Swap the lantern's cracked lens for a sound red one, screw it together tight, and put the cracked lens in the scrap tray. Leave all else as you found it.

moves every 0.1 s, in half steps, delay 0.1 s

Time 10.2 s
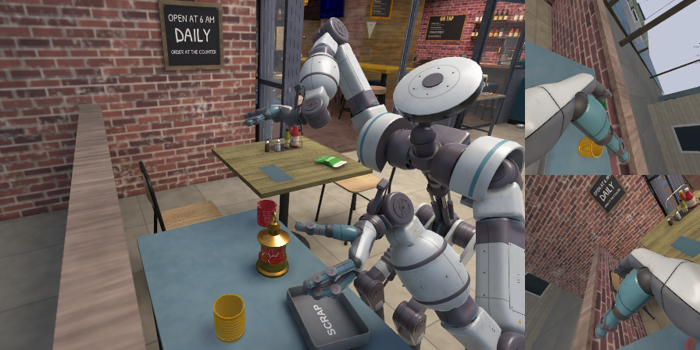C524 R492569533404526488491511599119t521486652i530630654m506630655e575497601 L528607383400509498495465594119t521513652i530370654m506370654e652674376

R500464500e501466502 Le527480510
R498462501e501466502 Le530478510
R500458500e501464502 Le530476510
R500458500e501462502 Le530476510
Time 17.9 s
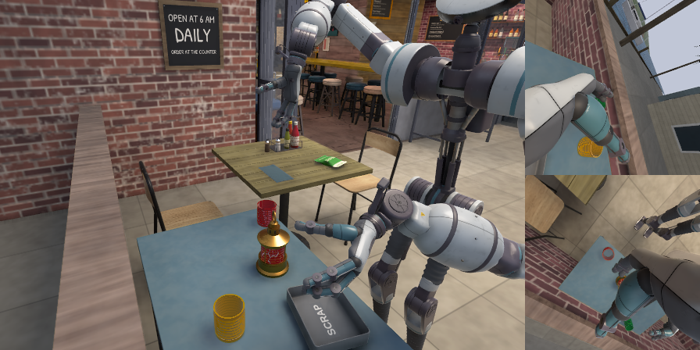C524 R511557521431547445551586509119t521486652i533629654m509630655e579471642 L528607384400509499495465594119t521514652i534371654m509370654e688625395

R518480440428522466500e496588556
R510470443428524466500e493594551
R500462449427526464500e491602547
R491454459426528463500e494604544
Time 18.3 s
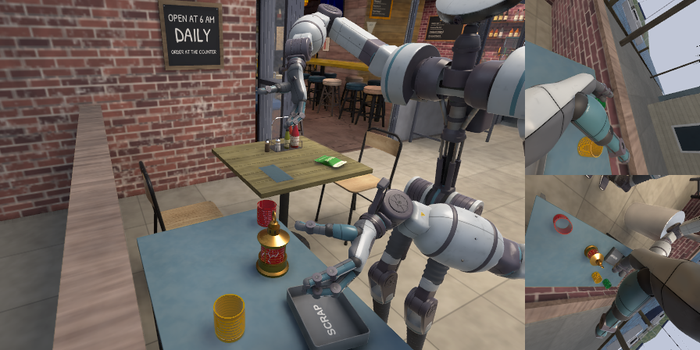C524 R515552507429532437567561456119t521486652i533629654m509630655e578488652 L528607384400509499495465593119t521514652i534371654m509370654e688625395

R481452469426532463500e493608539
R472454480427534460500e491612531
R462458490430534458500
R452468501434536456500
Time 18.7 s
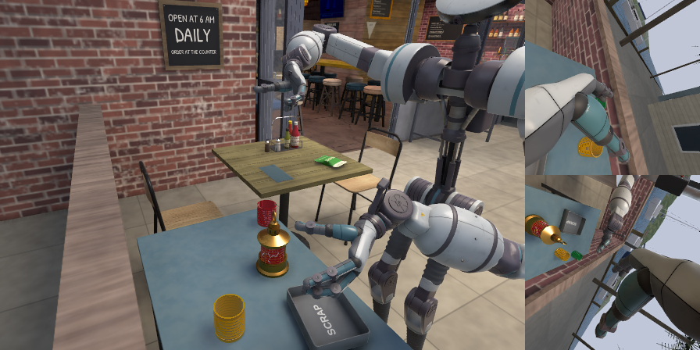C524 R509542502421522442560506420119t521486652i533629654m509630655e576509658 L528607384400509499495465594119t521514652i534371654m509370654e688625395

R447478509435538455500
R445494514439540453500
R445510517444540450500
R445526521448540449500
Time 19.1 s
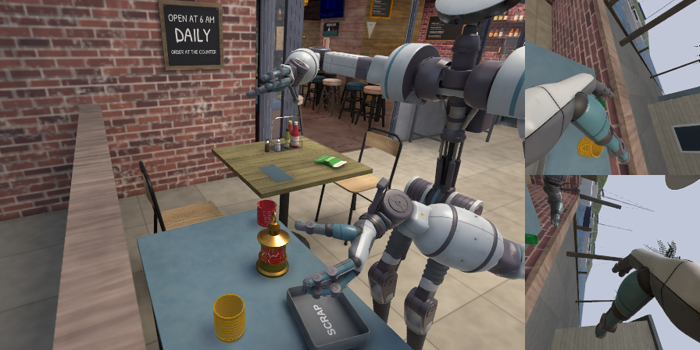C524 R498539505415528455527450418119t521486652i533629654m509630655e573532659 L528607384400509499495465594119t521514652i534371654m509370654e688625395

R448542522453540449500
R454556521458540450500
R458566516466538451500
R463568508471534452500e477590462
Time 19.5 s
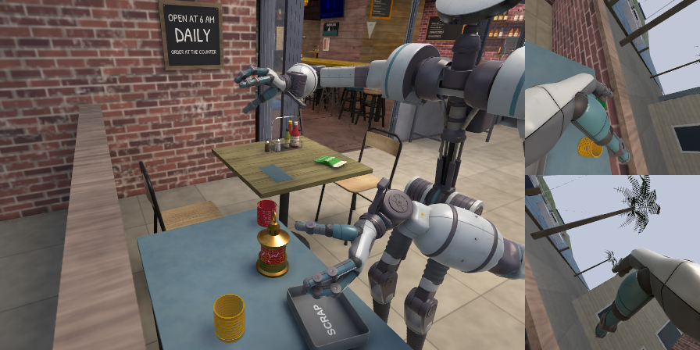C524 R487550510418548468479424439119t521486652i533629654m509630655e569554654 L528607384400509499495465594119t521514652i534371654m509370654e688625395

R469572500477530453500e475578454
R477570493483528456500e474578448
R484568481489524458500e468572442
R489566474492522460500e464562436
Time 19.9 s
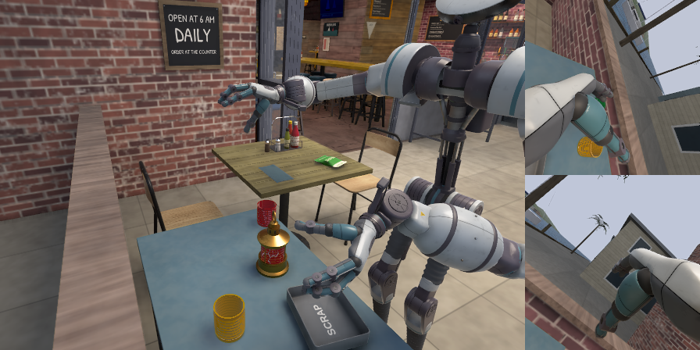C524 R481566510433569475442429460119t521486652i533629654m509630655e564570643 L528607384400509498495465594119t521514652i534371654m509370654e688625395

R494556466496518465500e463554434
R501546460499512468500e463546431
R508546455502508468500e463540431
R515536451503506470500e463530431
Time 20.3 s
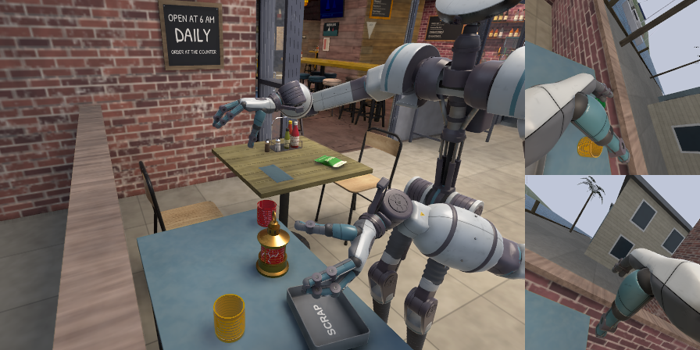C524 R481578504449583479422445470119t521486652i533629654m509630655e558578632 L528607384400510498495465593119t521514652i534371654m509370654e688625395

R521532450506504471500e465524430
R525526448507502473500e466518432
R526522450507500477500e468512435
R529520452508498479500e470510439
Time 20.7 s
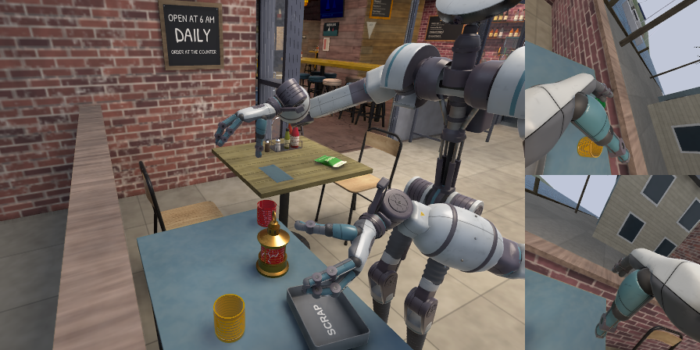C524 R486586493468593483411464471119t521486652i533629654m509630655e550584617 L528607383400509498495465594119t521514652i534371654m509370654e688625395

R532514455508496479500e473506439
R533508457509496480500e474502441
R534506459509496483500e476500444
R531504463510496485500e479498450
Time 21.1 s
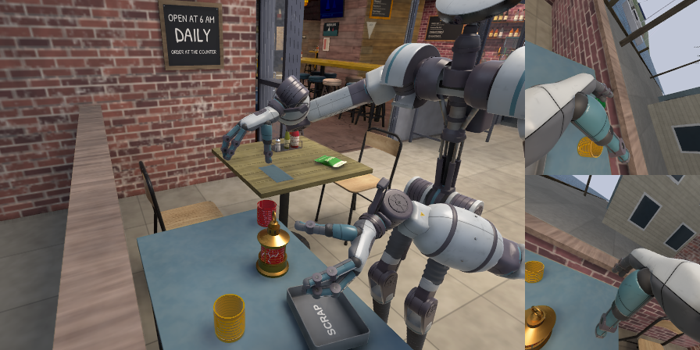C524 R495590482485598489407482467119t521486652i533629654m509630655e543585601 L528607384400509498495465594119t521514652i534371654m509370654e688625395

R528502469509494488500e482496455
R526498473507494489500e483494461
R525502476507496489500e486498464
R520498479507496491500e488496468
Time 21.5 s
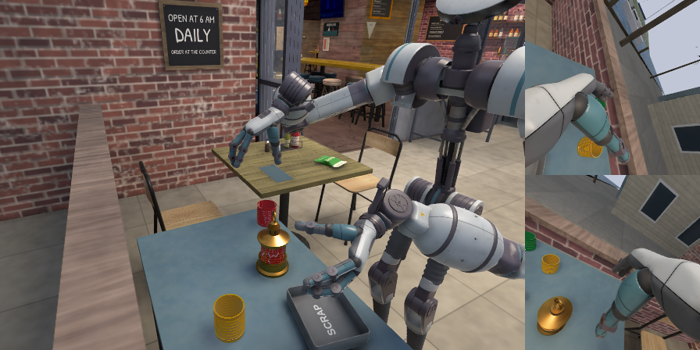C524 R502591476495600495407493463119t521486652i533629654m509630655e539585592 L528607384400509498495465593119t521514652i534371654m509370654e688625395

R517496482506496494500
R514500489504498495500
R511500491504498495500
R506498494
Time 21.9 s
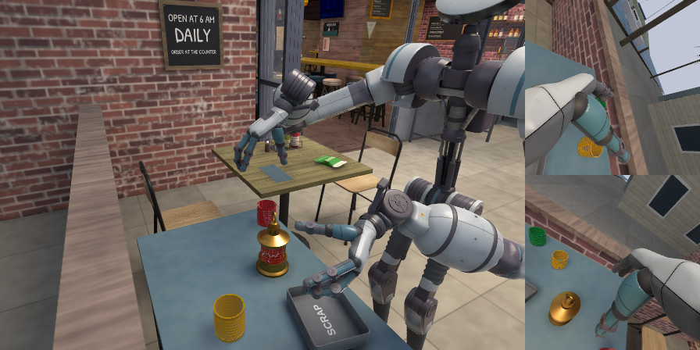C524 R505590473499600499408499461119t521486652i533629654m509630655e538584587 L528607383400509499495465594119t521514652i534371654m509370654e688625395

R502498496
hold
hold
Ri501499501 Li500501500
R501504497t500503501i501493501m500496500 L501504506499502498500t500497501i500505501m500504500
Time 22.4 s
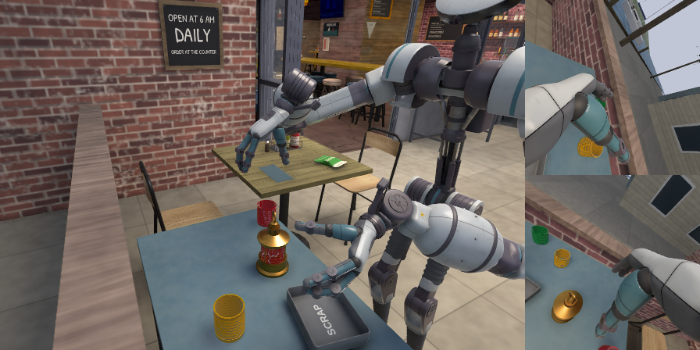C524 R506590472500600500408500460119t521486652i533630654m509630655e538584587 L528607384400509499495465594119t521514652i534371654m509370654e688625395

R504510491t500507501i500490501m500493500 L502512515496504498500t500496501m500505500e506514517
R509520483t500510501i500490500m500490500 L506522529492506495500t500496501m500505500e510534543
R512528474t500511500i500494498m500489500 L508530544490510492500t500496501i500503500e513540553
R516540465t500510500i500494499m500489500 L510542559488516488500t500498500i500501500e521526534
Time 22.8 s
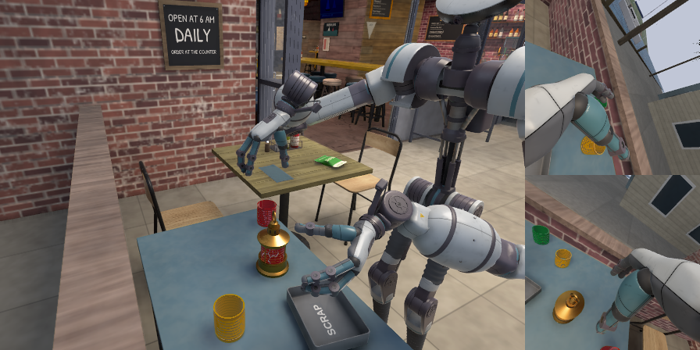C524 R507593469500600500408500460104t522495653i533617655m509621654e538586584 L529611388401513502498469595114t522509653i534376655m509375654e690630402

R518546456t500510500i500493500m500489500 L512552570485518486500t500499500e524508509
R521552453t500510500i500491500m500489500 L513558576482520483500
R522550454t500511500i500490500m500489500 L513558581482522483500
R517542462t500511500i500489500m500489500 L513560583482522483500e517496494
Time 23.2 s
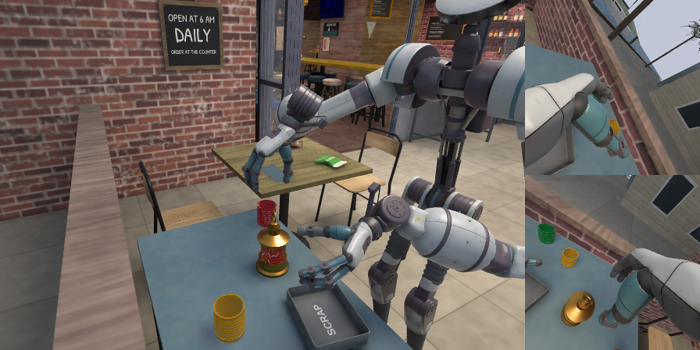C524 R512604460500600500408500460079t522508653i533608655m509607654e540592577 L532622405404525513508480598112t522508653i534376655m509376654e694631403

R513534471t500511500i500489500m500489500 L514562585482522483500e512494493
R509522480t500510500i500489500m500489500 L514560585482522483500e506496494
R507516489t500509500i500489500m500489500 L513560583482524483500
Rt500509500i500489500m500490500 L512558582482522483500
